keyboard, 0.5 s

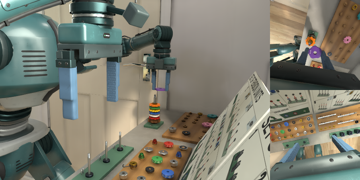R -66 91 370, 0 100 0, -41 0 -91, 110. L 105 159 904, 0 100 0, 94 0 -34, 42. Base. Camera 326, 0 19 98, 100 -2 0

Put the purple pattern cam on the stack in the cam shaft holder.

L> a15 f18 w14 e3 x11
